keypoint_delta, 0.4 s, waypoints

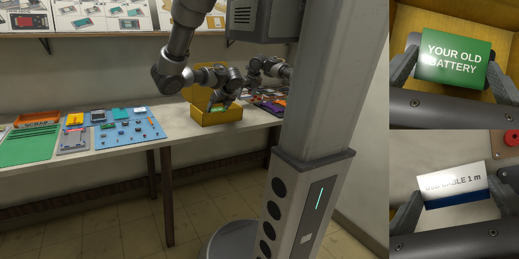R 295 394 1258, -14 94 31, 91 0 41, 86. L 119 404 1068, -23 85 48, 91 1 41, 91. Base. Camera 463, 0 44 90, 100 -1 0

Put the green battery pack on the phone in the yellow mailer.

R500500500506500503493500497 L497528499494501496511502504 B500500500
